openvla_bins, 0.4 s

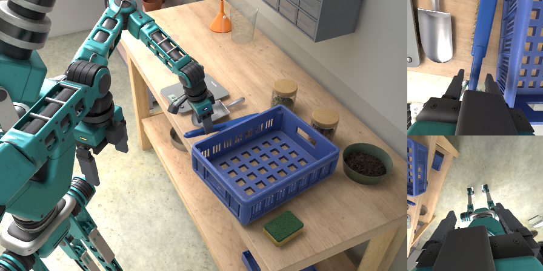R -200 56 912, 1 74 67, -43 61 -67, 94. L 5 -36 1404, 19 66 72, 41 61 -67, 50. Camera 1008, 0 -74 -67

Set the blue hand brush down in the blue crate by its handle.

128 128 128 128 128 128 255 135 144 147 128 128 128 135
